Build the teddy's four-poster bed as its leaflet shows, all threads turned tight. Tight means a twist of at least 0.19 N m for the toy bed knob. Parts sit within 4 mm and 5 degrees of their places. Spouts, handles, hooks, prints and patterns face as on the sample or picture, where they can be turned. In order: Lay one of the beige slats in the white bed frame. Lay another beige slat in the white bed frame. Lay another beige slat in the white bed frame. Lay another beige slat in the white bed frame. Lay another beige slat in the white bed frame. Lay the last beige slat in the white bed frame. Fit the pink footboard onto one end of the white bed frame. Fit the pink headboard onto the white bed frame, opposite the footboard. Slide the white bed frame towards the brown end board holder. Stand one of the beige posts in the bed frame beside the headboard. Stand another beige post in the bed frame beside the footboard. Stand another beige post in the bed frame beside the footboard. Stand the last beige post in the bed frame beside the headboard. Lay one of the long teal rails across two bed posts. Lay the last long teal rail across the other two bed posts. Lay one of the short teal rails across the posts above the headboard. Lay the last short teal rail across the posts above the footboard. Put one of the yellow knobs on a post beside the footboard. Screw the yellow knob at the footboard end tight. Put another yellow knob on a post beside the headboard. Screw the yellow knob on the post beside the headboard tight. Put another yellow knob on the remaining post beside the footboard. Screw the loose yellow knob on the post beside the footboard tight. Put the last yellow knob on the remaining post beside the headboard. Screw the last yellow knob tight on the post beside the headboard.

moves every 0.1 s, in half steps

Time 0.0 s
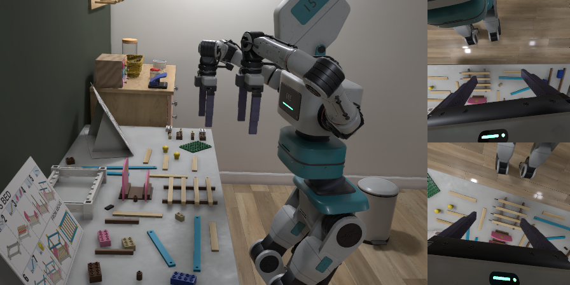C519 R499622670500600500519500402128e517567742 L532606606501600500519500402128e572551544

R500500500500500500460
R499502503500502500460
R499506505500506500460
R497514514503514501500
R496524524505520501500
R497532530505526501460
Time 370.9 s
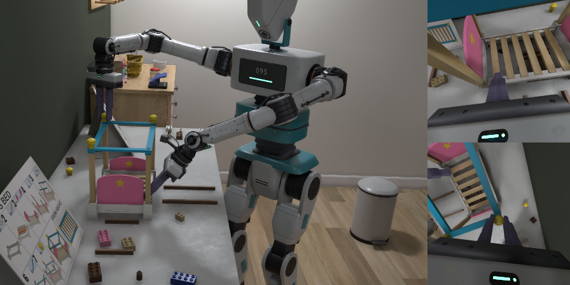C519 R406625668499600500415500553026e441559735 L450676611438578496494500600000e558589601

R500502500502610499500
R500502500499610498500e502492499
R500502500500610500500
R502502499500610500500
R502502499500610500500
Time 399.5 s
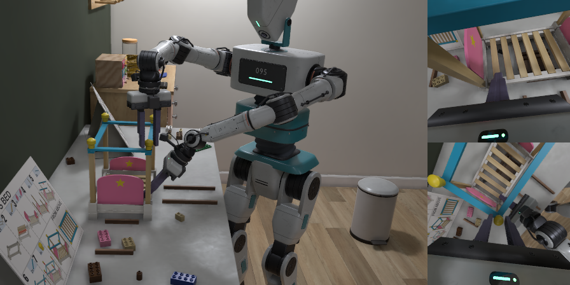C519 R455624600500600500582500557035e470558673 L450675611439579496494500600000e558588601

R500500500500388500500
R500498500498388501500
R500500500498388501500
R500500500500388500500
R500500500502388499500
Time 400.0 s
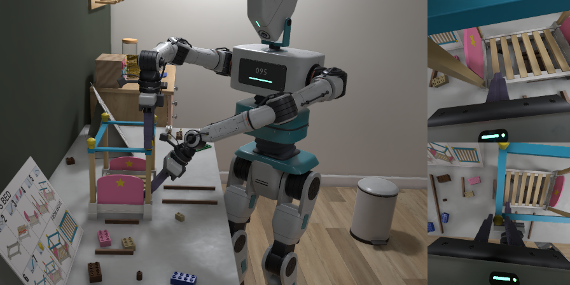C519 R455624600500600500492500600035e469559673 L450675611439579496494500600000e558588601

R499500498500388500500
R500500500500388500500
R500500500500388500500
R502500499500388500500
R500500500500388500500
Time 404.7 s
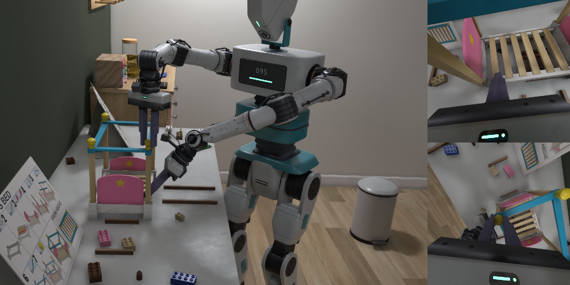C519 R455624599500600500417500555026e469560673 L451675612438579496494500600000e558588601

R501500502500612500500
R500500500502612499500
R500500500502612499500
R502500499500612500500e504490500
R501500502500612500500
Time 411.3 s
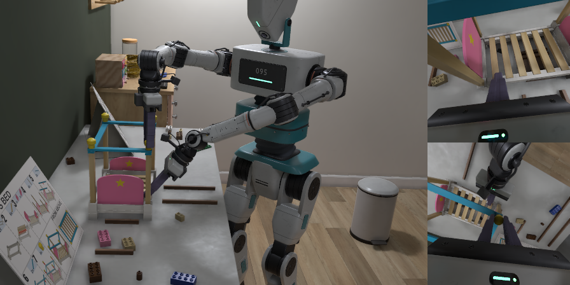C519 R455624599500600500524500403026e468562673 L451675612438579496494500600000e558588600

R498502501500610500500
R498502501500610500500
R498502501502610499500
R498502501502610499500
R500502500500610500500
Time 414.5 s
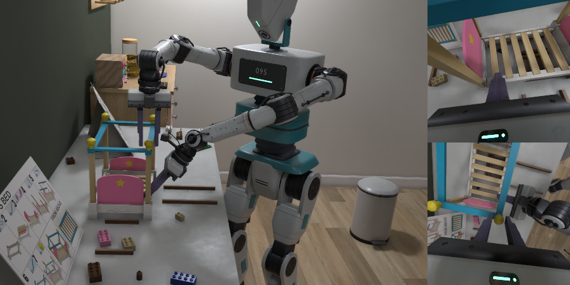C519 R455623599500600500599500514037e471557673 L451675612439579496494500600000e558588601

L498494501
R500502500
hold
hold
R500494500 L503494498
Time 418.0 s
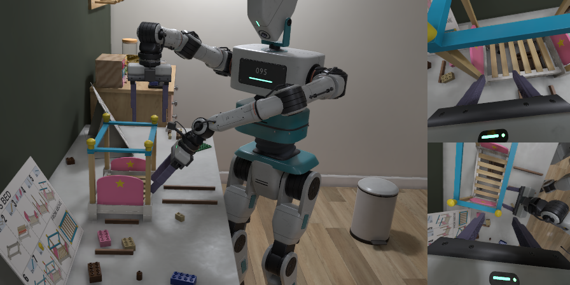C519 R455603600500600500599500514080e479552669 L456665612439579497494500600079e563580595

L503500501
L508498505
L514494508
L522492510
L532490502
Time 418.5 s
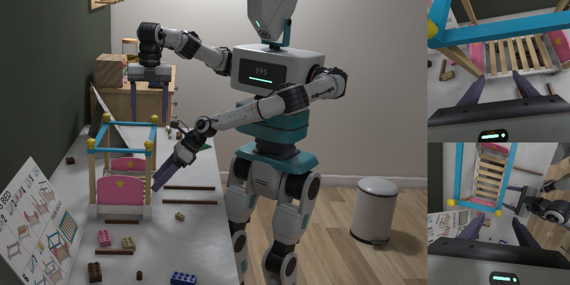C519 R455603600500600500599500514080e479552669 L459664613439579496494500600080e565578594

L540488492
L544486480
L547486474
L548486475
L545488478
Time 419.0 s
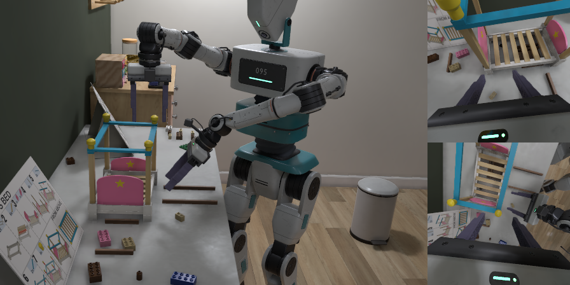C519 R455603599500600500599500514080e479552669 L470661609439579496494500600080e576574587

L534490482
L522494489
L510498494
hold
hold
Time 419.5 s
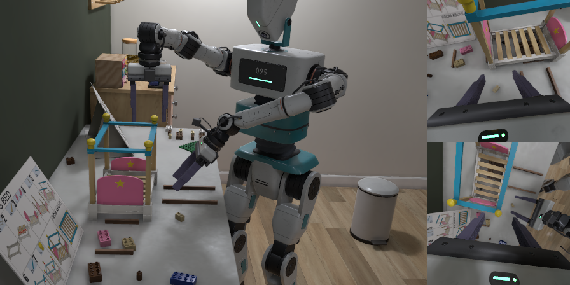C519 R455603600500600500599500513080e479552669 L477659606439579497494500600080e582573585

hold
hold
hold
hold
hold
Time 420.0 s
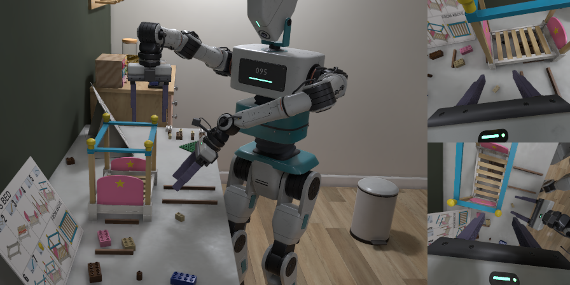C519 R455603600500600500599500514080e479552669 L477659606439579497494500600080e581573585

hold
hold
hold
hold
hold
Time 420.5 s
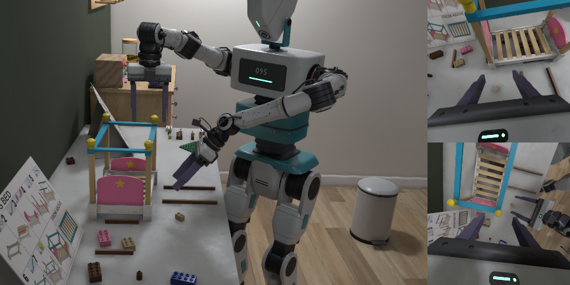C519 R455603600500600500599500514080e479552669 L477659606439579497494500600080e581573585

done
